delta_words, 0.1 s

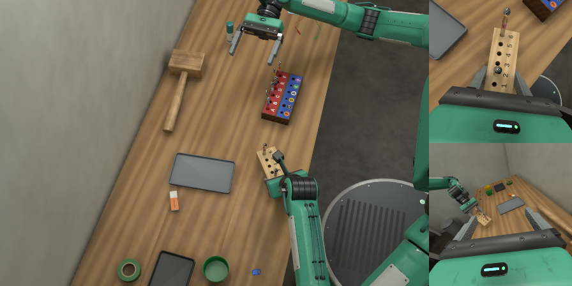R 52 1081 920, -39 30 -87, -89 11 43, 110. L 123 1282 620, -18 81 56, 95 0 31, 60. Camera 1311, -4 86 50, 100 5 0

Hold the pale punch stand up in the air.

R left 14 up 3 near 35 tipaway 9 ccw 3 tipright 2 L right 0 close 10
